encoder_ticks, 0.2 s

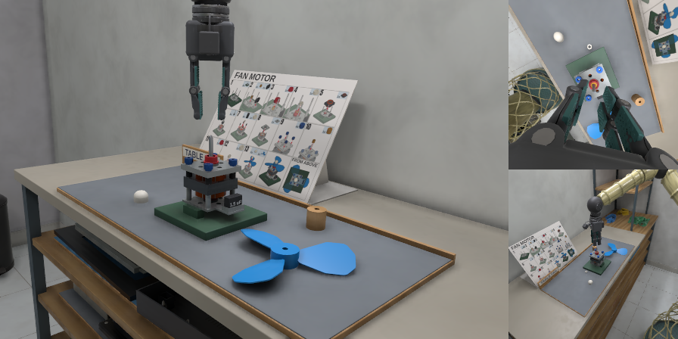R joints 139 33 45 104 -53 -71 15, 713 -152 221, 0 0 -100, 56 -83 0, 28. Torso joints 517. Camera 52 -647 326, 83 50 -26, 52 -85 3
3626,2420,2564,3234,1445,1242,2218,28,517

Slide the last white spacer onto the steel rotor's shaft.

3634,2376,2533,3217,1481,1271,2416,28,517
